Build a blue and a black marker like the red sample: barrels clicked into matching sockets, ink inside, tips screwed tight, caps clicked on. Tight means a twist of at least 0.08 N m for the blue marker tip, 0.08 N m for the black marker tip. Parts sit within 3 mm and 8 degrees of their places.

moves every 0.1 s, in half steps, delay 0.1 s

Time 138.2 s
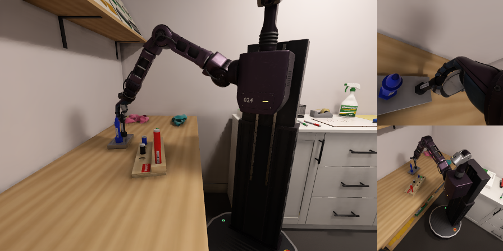C515 R414549485500600500420499559018t513524604i520555605m506555604r492534548l482534543e476453467

R502500500500586500500
R502500501500600500500
R502500500500608498500e473560488
R504500499498610500500
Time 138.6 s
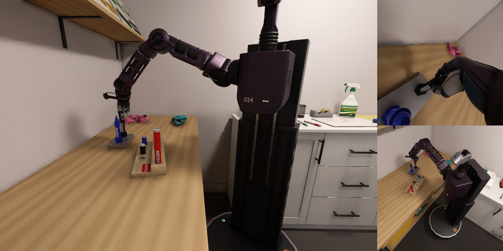C515 R413549484500600501468499595018t513524604i520555605m505554604r491535547l482535543e473458463

R504500499498588500500
R504498501500560500500
R502498501500532500500
hold
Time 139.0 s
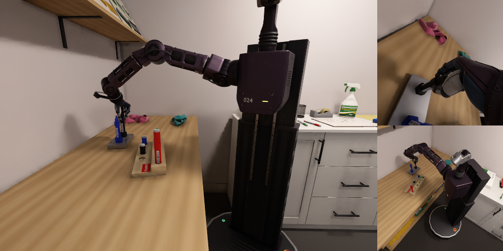C515 R414549484500600500521500598018t513524604i520555605m505554604r491535547l482535543e468469460

hold
Rt501508498m500498499r500501500
Rt501507499i500496499m500499500
Rt501504499i500498500
R504498501500498500500t500501500i500499500m500499500r500499500
R504498501500492500500t500499500i500502500m500501500
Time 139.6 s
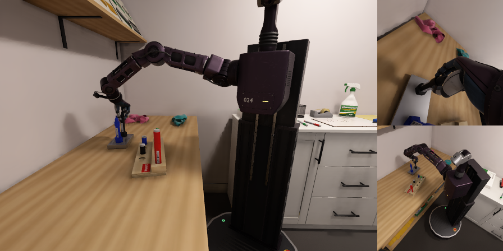C515 R414549484500600500524500597019t512523604i520555605m505555605r491536547l482535543e468471460

R505496503500482500500t500497500i500504500m500504500
R505496505500462500500t500497500
R505496503500430500500e520446508
R504496501500404500500
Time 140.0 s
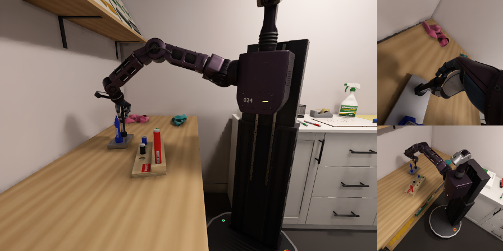C515 R414549485500600500506500600027t513519604i520559605m505558605r491535547l482535543e469467462

R504496499500390502500
R504498499500392502500
R502500500500402500500e516468500
R502498500500412500500i500501500m500501500r500500501l500499503e512480507
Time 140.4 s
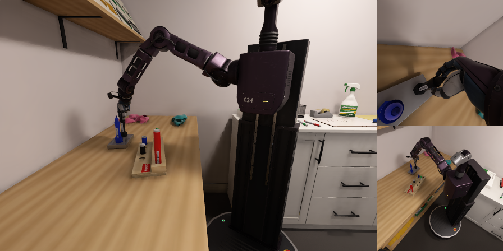C515 R414548485500600501440499580027t513519604i520559605m505559605r491535547l482535543e474456464

R504498499500412500500t500499500r500499505e521488565
R505500497498408500500r500499504l501498503
R504500499498400500500m501501500l501499503
R502500500500394500500r500500502l500499503
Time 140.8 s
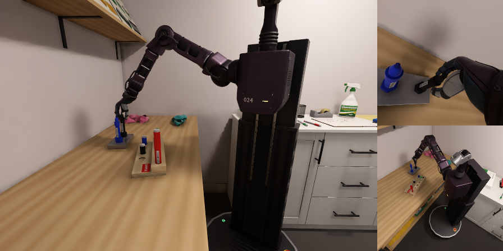C515 R414548485500600500405500532029t513518604i520560605m505560605r492534551l482533546e479452474

R500500498502388501500l500500502
R500500498500388502500r500500502
R501500498500388500500t500503500i500498500m500499500r500500503l501500501
R502498500500388500500t501509498i499495499m500496499r500500501
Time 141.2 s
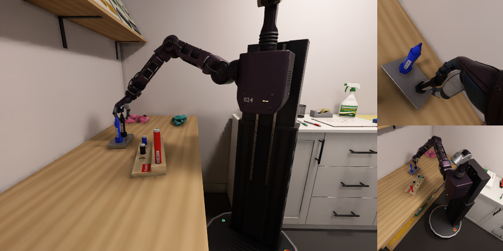C515 R414548485499600500409500459030t513518604i520560605m506560605r492534553l482533549e484459492

R501498498500404500500t500505500i500495500m500496500r500500502l500500501
R502498500500436500500i500499500m500496501r500500501
R504500499500468498500t499498501i500501500m500501501
R506498499500488500500t500504499i499497499m500498499r500500499
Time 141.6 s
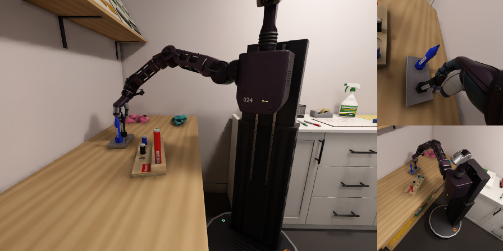C515 R414548485499600500444500417022t513523604i520558606m506557605r492534556l482533550e481470495

R505500495500502500500t501512496i499492498m499494497r500500498l501500498
R503502493500518500500t502518494i499489497m499491496r500500497
R500502492500544500500
R501500494500574500500t501514496i499491498m500493498r500500498l501500498
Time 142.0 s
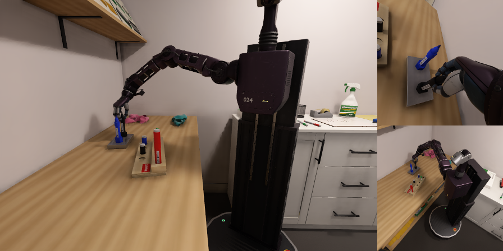C515 R414549485500600500440500420018t512526603i520557605m505556604r492534553l482533548e481470495

R501500496500596500500t502516495i498491498m500493498r500500498
R502500500500606500500t503517494i498491498m500492498r500500498l500500498
R502500500500608500500t504518494i498490497m500491497r500500498l500500498
R500500500500608500500r500500498
